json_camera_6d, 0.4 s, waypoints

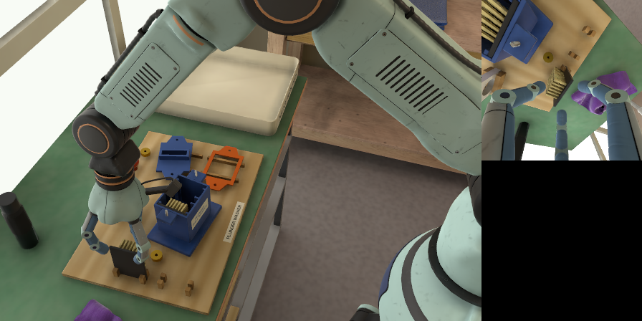R -202 146 841, -5 78 62, -27 59 -76, 58, tips 0 -37 147, 33 19 147, -32 18 147. Base. Camera 814, 1 -69 -72
{"arm": {"position": [-0.202, 0.146, 0.841], "rotation": [0.962, 0.201, -0.183, -0.268, 0.588, -0.763], "gripper": 0.058, "thumb": [0.000, -0.037, 0.147], "index": [0.033, 0.019, 0.147], "middle": [-0.032, 0.018, 0.147]}, "base": [0.000, 0.000, 0.000]}

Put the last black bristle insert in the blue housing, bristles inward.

{"arm": {"position": [-0.203, 0.161, 0.853], "rotation": [0.963, 0.198, -0.181, -0.265, 0.589, -0.764], "gripper": 0.059, "thumb": [0.000, -0.038, 0.147], "index": [0.033, 0.019, 0.147], "middle": [-0.032, 0.018, 0.147]}, "base": [0.000, 0.000, 0.000]}
